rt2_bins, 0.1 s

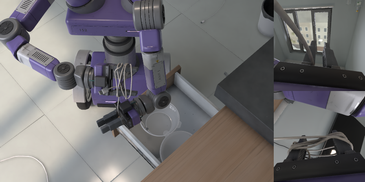R 520 121 426, 10 99 8, -72 2 69, 66. L 607 15 268, 55 -84 0, 82 53 21, 22. Camera 1111 191 1410, -49 -5 -87, -6 100 -3

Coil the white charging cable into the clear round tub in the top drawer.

0 127 128 128 133 166 132 76 129 128 128 128 128 128 197
